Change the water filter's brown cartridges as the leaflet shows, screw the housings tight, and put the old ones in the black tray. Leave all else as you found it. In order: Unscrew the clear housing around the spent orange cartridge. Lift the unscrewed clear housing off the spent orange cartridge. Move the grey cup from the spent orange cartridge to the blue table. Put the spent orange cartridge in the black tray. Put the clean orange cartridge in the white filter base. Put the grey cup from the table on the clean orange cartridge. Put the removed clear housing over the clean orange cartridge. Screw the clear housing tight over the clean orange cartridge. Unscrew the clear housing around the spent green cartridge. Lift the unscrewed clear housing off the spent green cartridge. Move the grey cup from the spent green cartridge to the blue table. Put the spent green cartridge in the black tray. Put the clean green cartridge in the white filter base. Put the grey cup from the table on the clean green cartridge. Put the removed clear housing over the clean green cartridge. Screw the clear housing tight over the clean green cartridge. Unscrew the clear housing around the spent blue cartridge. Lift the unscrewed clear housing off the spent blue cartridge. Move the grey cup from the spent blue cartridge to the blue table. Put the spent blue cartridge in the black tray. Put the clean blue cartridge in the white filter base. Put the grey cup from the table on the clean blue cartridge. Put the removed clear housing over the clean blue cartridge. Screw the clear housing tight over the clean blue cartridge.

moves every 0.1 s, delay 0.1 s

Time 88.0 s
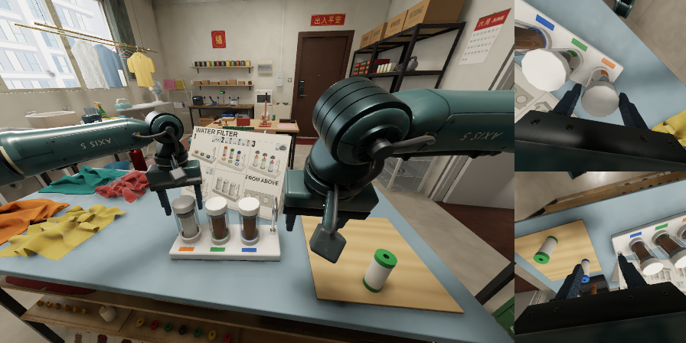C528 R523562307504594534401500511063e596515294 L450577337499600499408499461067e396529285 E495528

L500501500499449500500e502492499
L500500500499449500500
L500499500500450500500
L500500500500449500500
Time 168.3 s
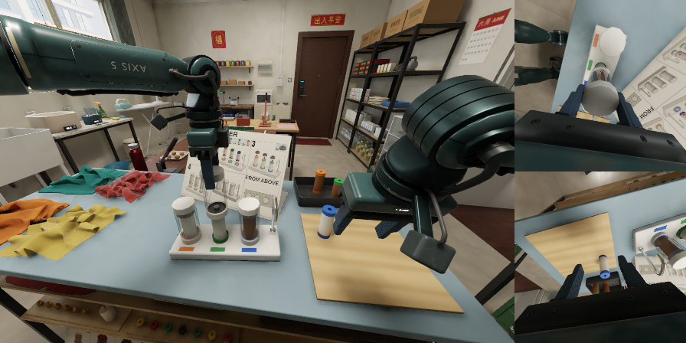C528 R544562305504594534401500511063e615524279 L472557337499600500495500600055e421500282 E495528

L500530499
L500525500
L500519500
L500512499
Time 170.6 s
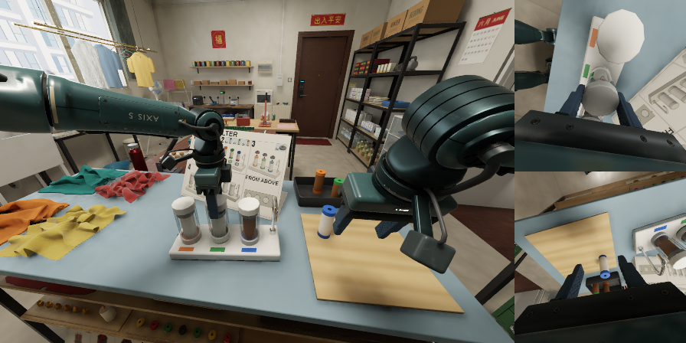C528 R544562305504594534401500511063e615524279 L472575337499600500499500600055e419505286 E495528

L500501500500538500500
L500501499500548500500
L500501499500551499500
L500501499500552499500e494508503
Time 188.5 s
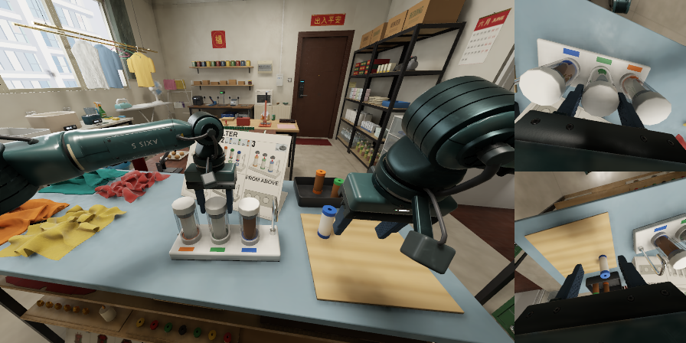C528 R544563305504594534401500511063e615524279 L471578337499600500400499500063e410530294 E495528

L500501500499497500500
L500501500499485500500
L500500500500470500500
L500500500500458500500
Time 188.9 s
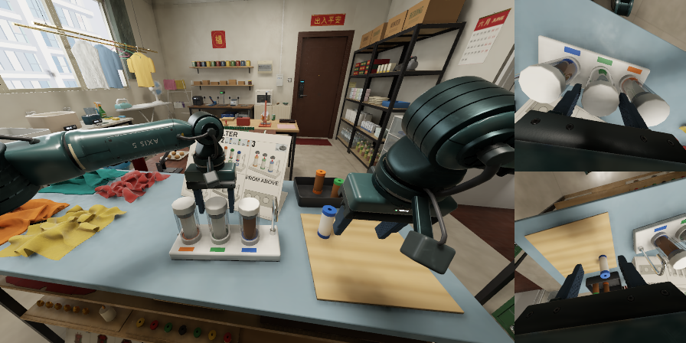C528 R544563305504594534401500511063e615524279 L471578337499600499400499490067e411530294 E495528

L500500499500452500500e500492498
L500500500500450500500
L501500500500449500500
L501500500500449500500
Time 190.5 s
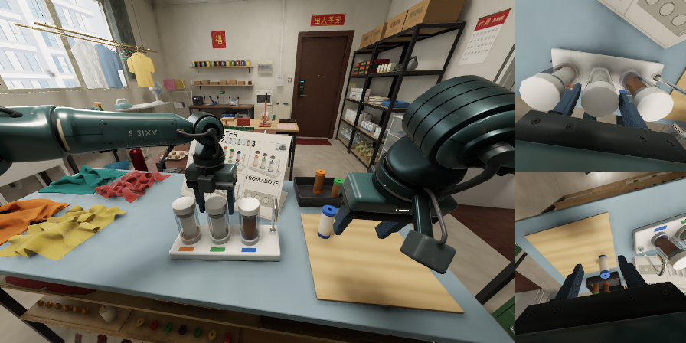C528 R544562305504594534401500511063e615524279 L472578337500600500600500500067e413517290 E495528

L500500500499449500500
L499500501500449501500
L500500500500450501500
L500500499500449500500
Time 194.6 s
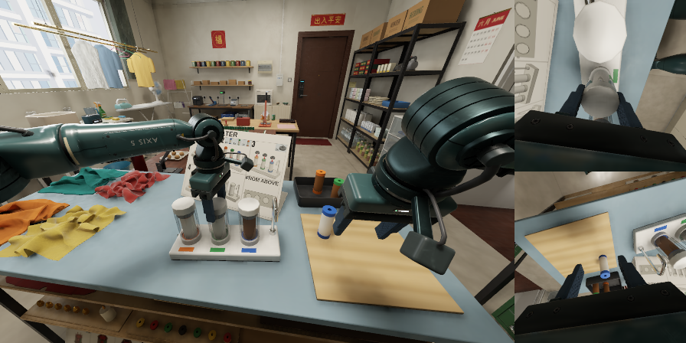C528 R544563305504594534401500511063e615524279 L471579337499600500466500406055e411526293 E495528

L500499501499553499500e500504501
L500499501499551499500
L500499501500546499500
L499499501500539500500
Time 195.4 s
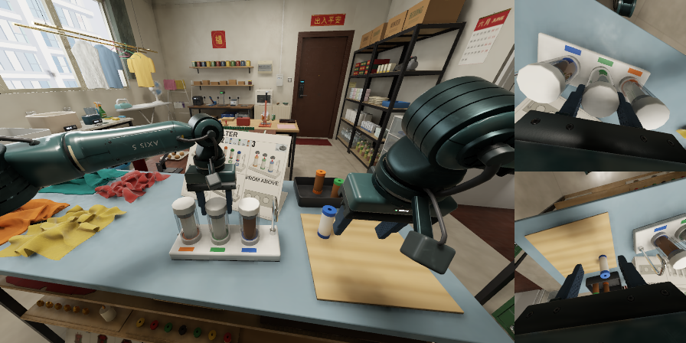C528 R544563305504594534401500511063e615524279 L472579337499600500400499493055e410530294 E495528

hold
L500499501500503500500
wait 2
L500499501500503500517
hold
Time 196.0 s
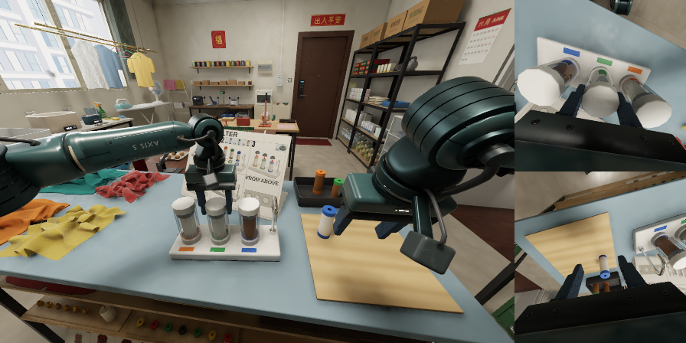C528 R544563305504594534401500511063e615524279 L472579337499600500400499497055e410531294 E495528

hold
hold
L500495500
L500488500
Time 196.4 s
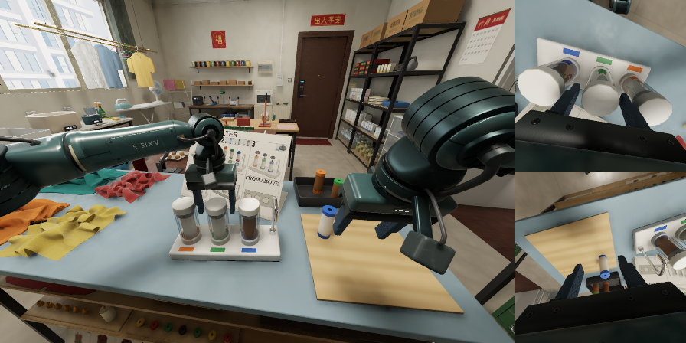C528 R544563305504594534401500511063e615524279 L471578337499600500400499499072e410530294 E495528

L501480500500501500500
L504474500500503500500
L512473500500506500500
L525479500500510500500
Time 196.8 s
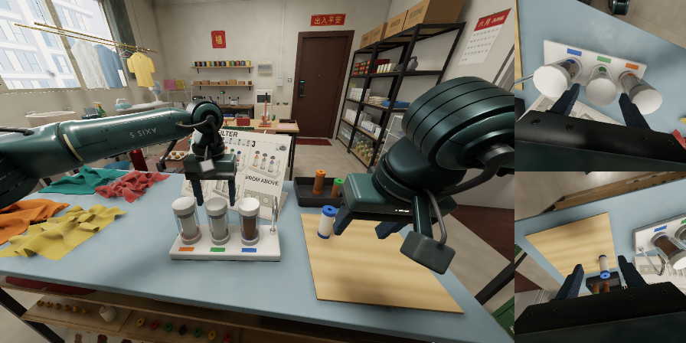C528 R544563305504594534401500511063e615524279 L472570337499600500400499502072e412527294 E495528

L534486499500512500500
L537493499500512500500
L532497499500510500500
L524499500500507500500
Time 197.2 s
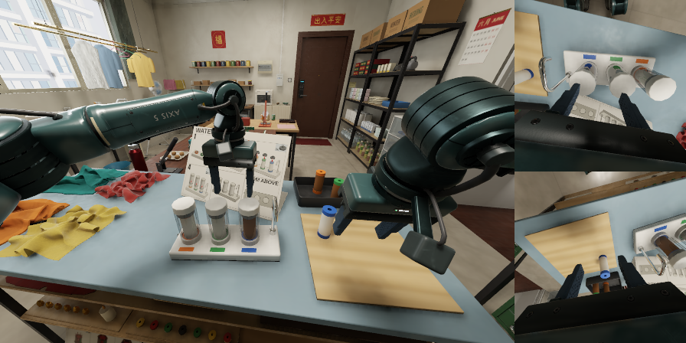C528 R544563305504594534401500511063e615524279 L486563337499600499402499519072e424524297 E495528

L514500500500504500500
L506500500e504496499
hold
hold
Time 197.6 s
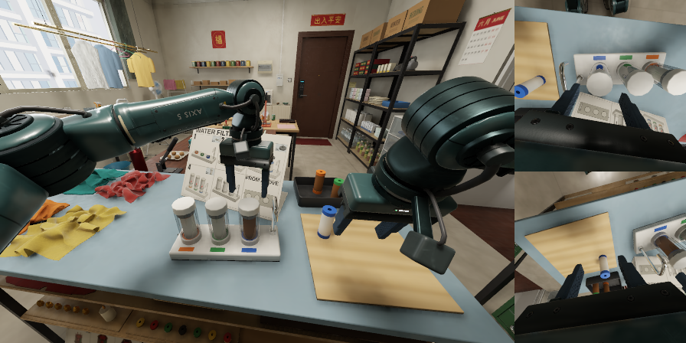C528 R544563305504594534401500511063e615524279 L493563337499600499403499526072e430523298 E495528

L499500500
hold
hold
L499500500
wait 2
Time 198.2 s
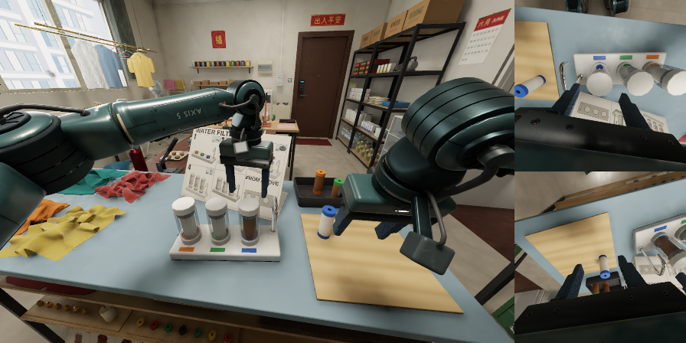C528 R544563305504594534401500511063e615524279 L492563337499600499403499525072e430523298 E495528

hold
L501511499500501500500
L502523498500502500500
L501529498500502500500
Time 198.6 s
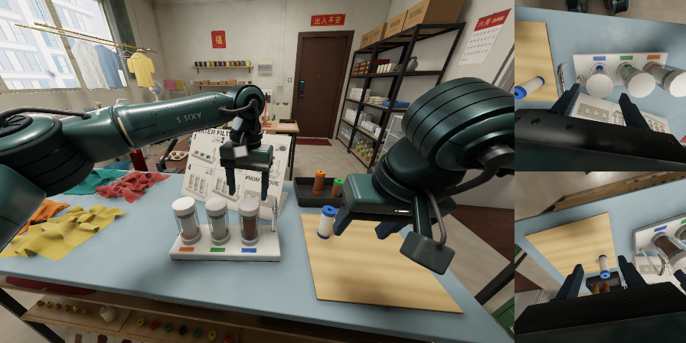C528 R544563305504594534401500511063e615524279 L492567337499600499404499526072e430524298 E495528

L501528499
L500522500500501500500
L500515499
L500508499
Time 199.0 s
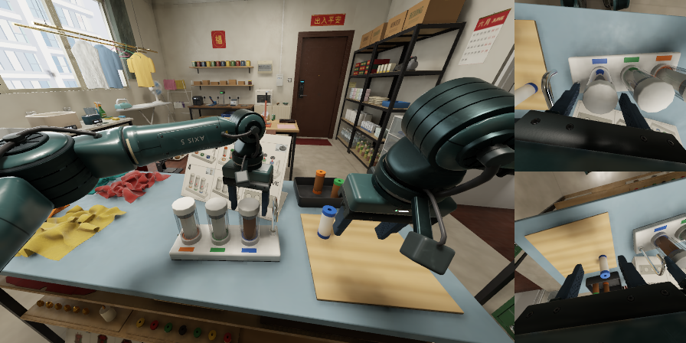C528 R544563305504594534401500511063e615524279 L493578336499600499404499528072e428529299 E495528

L500502500
hold
L500500500500500500460
L500500500500500500460
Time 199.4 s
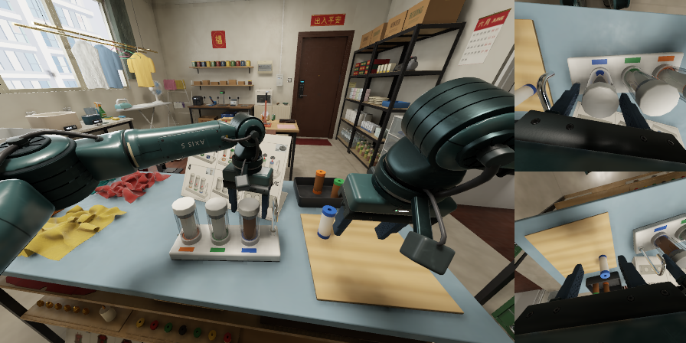C528 R544563305504594534401500511063e615524279 L493579336499600499404499528071e428530299 E495528

L500500500500500500460
L500500500500500500460
L500500500500500499490
L500500500500500499490
L501500500500500500490
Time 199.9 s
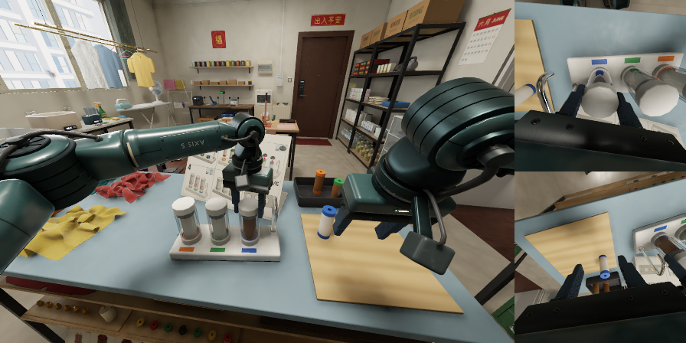C528 R544563305504594534401500511063e615524279 L493579336499600500404499528055e427530299 E495528

hold
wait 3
L500500500500488499500
L501500500500475499500
L501500500500462500500
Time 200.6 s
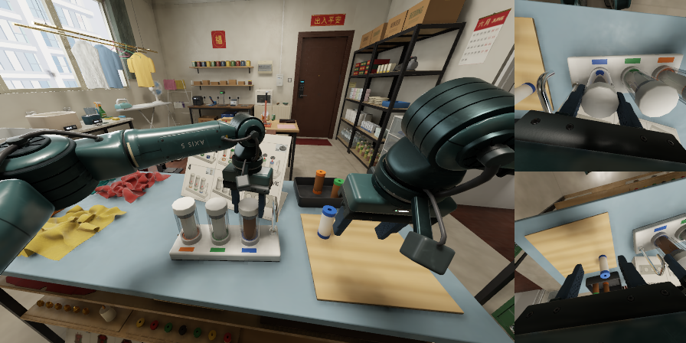C528 R544563305504594534401500511063e615524279 L493579336499600500402499522055e428530299 E495528

L501500500500453500500
L500500500500449500500e501492498
L500500500500448500500
L500500500500448500500
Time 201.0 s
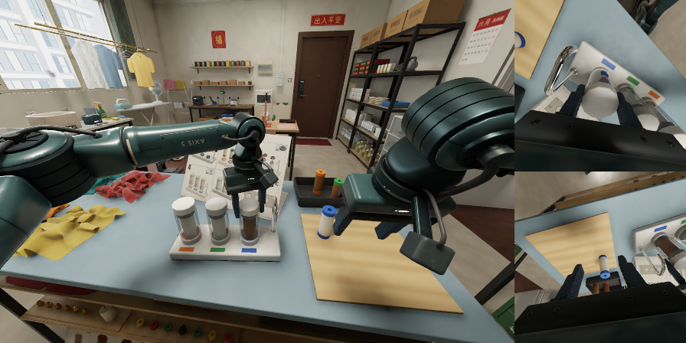C528 R544563305504594534401500511063e615524279 L493579336499600500409499458055e428528299 E495528

L500500500500449500500
L500500500499450500500
L499500500499450500500e501491497
L499500500499450500500
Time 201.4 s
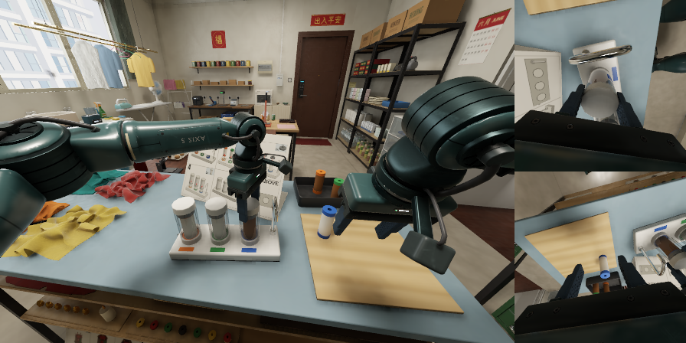C528 R544563305504594534401500511063e615524279 L493578337499600500466499406055e429525298 E495528

L499500499499448500500
L499500499499449500500
L499500499499449500500
L499500499499449500500
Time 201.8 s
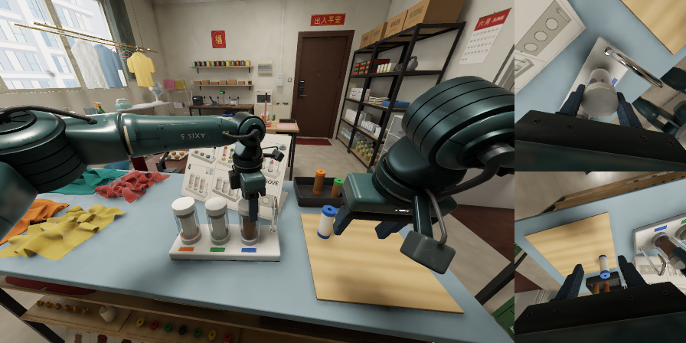C528 R544563305504594534401500511063e615524279 L493578337499600500541500409055e429521297 E495528

L499500498499449500500e503489496
L499500498499449500500
L499500498499449500500
L499500498499449500500
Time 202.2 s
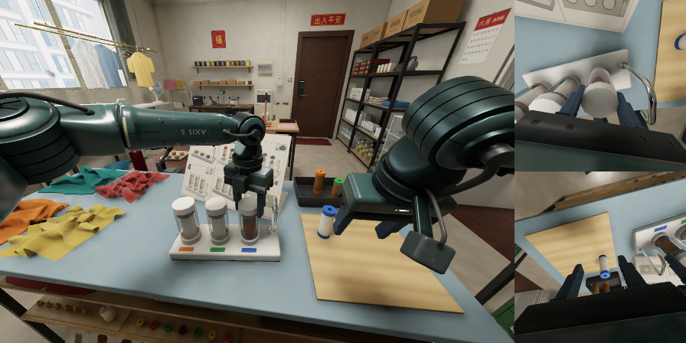C528 R544563305504594534401500511063e615524279 L493578337499600500593501464055e431517295 E495528

L499500498499450500500
L499500497499450500500
L500500497499449500500
L500501497499449500500e506488494
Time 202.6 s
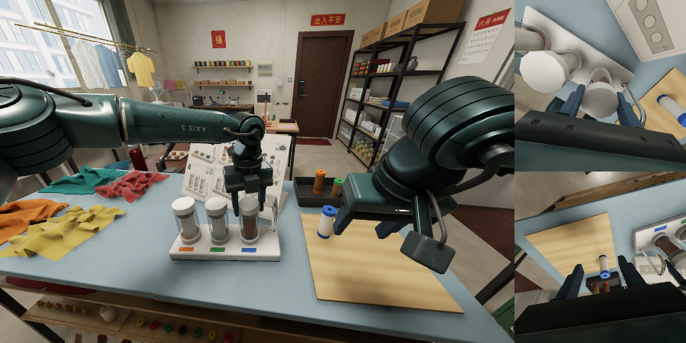C528 R544563305504594534401500511063e615524279 L493578337499600500587501549055e433512293 E495528

L500501497499450500500
L500501497499450500500
L500501498499452500500
L500501498499463500500
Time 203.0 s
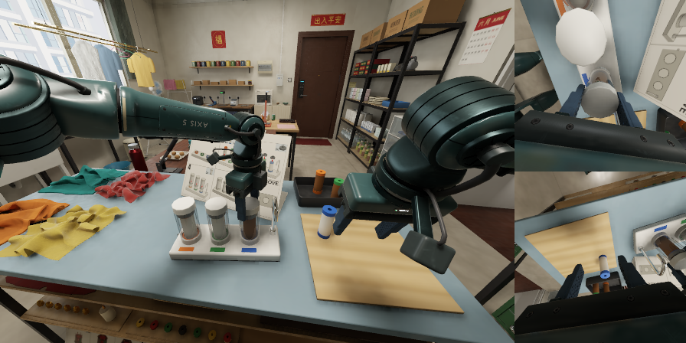C528 R544563305504594534401500511063e615524279 L493578337499600500529500596055e436507291 E495528

L500501498499475500500
L500501498499487500500
hold
hold
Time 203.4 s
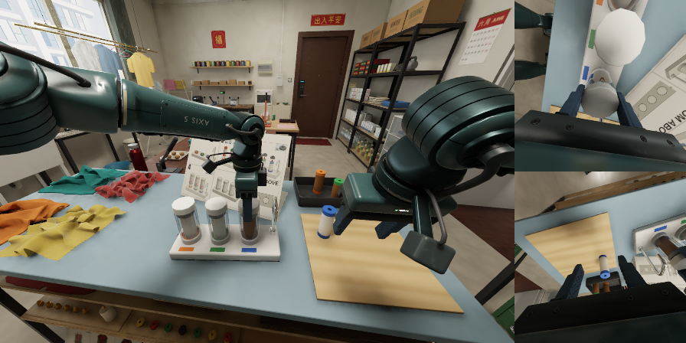C528 R544563305504594534401500511063e615524279 L493578337499600500497500600055e437506290 E495528

L500501498499501500514
L500501498499501500512
hold
hold
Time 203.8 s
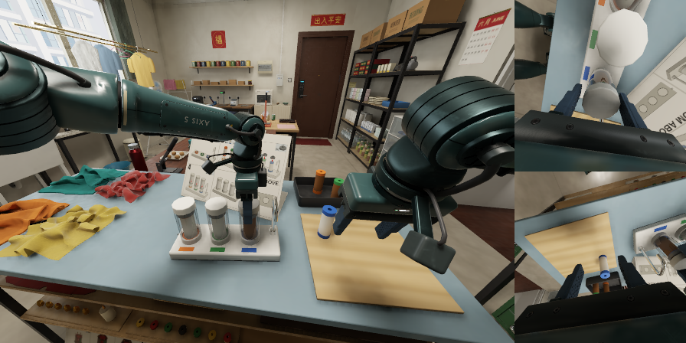C528 R544562305504594534401500511063e615524279 L493578336499600500497500600067e437506290 E495528

L501500501500502500500
L501500501500515500500
L500500500500530499500
L500500500500541499500
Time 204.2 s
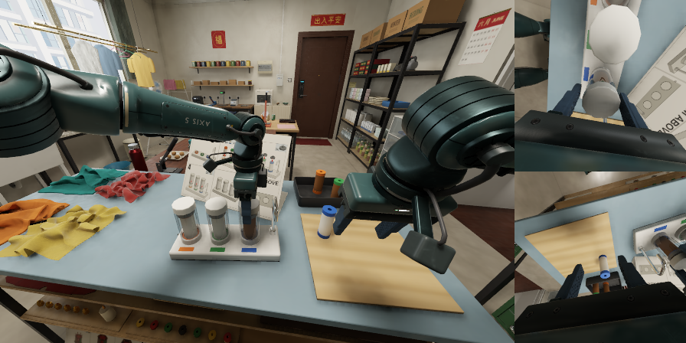C528 R544562305504594534401500511063e615524279 L493578337499600499513501599067e437507290 E495528

L500499500500548500500
L501499500500550500500
L501500501501551499500e495508504
L500500501501551499500
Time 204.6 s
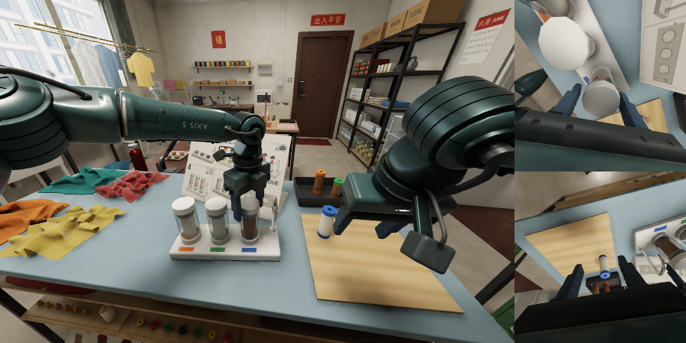C528 R544562305504594534401500511063e615524279 L493578336499600499576501565067e433511293 E495528

L500499500500551500500
L500500500500551500500
L501500501500551500500
L501500500500551500500
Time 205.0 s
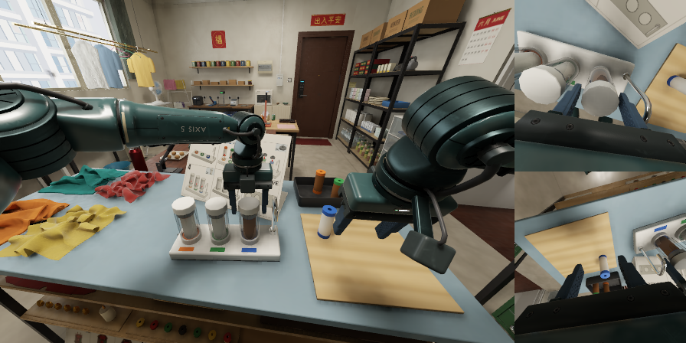C528 R544562305504594534401500511063e615524279 L493578337499600499600501494067e431515295 E495528

L501500500500551499500
L500500500500551499500
L499500500501552500500e497506502
L500500500501551500500
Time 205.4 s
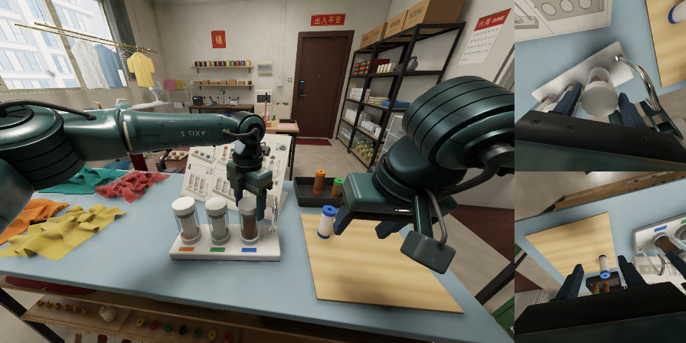C528 R544562305504594534401500511063e615524279 L493578337499600499566500425067e430520296 E495528

L500500500500550500500
L500500500500551500500
L500500500500550499500
L500500500500551500500
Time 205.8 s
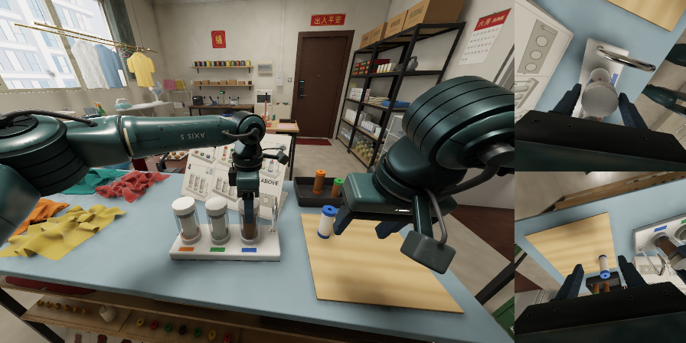C528 R544562305504594534401500511063e615524279 L493578337499600500495500400067e429523297 E495528

L500500500500551500500
L501501500500551500500e500504501
L500500501500551500500
L500500501500550500500
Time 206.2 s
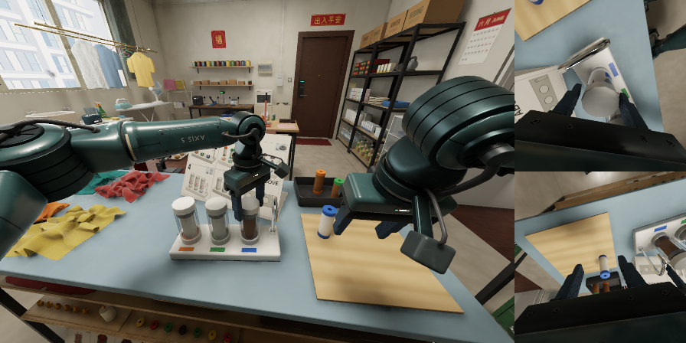C528 R544562305504594534401500511063e615524279 L493578337499600499426499433067e428526298 E495528

L500500500500549500500
L500500500500538500500
L500500500500524500500
L500500500500513500500
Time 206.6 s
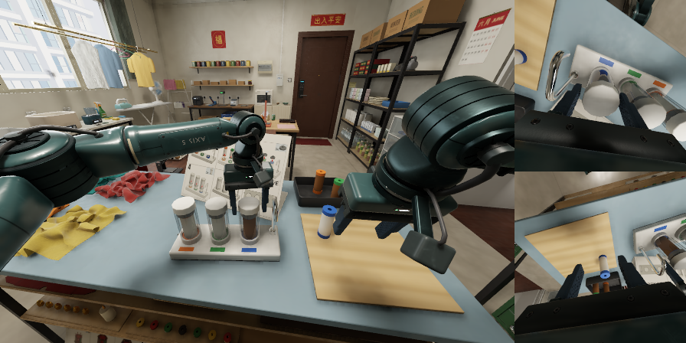C528 R544562305504594534401500511063e615524279 L493578337499600499401499490067e428529299 E495528

hold
hold
L500500500500499500460
L500500500500500500460
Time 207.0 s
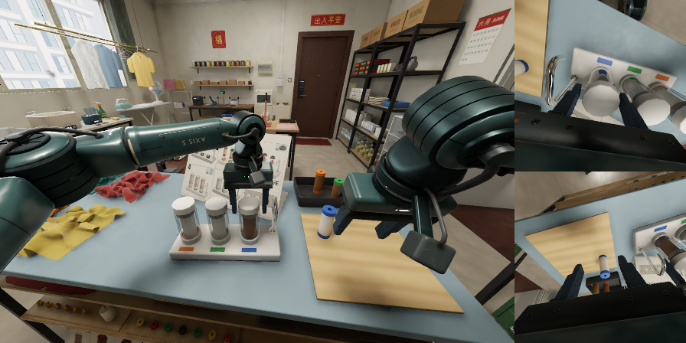C528 R544562305504594534401500511063e615524279 L493578337499600499400499497067e428529299 E495528

L500500500500500500460
L501500500500500499460
L501500500500500499490
L501500500500500499490
L501500500500500499490
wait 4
L501500500500488499500
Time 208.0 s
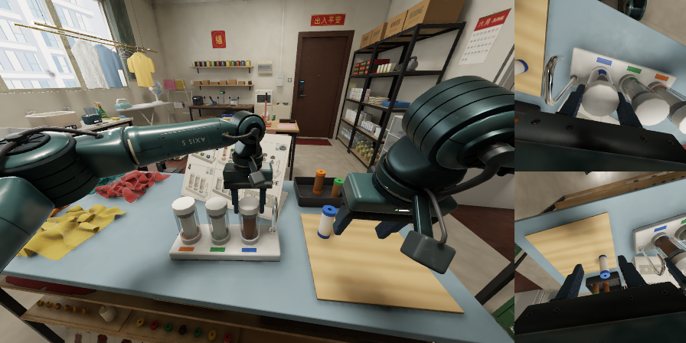C528 R544562305504594534401500511063e615524279 L493578337499600499400499497055e428529299 E495528

L501500500500474499500
L501500500500462500500
L502500500500453500500e501492498
L502500500500449500500
